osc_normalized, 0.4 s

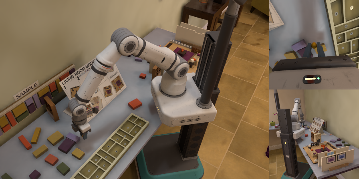R 596 194 76, 0 0 -100, -50 87 0, 18. Base. Camera 475 976 1102, -14 -72 -68, -98 17 1

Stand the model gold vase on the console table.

[-0.493, -0.445, 0.080, 0.002, 0.002, -0.304, 0.72, 0.000, 0.000, 0.000]
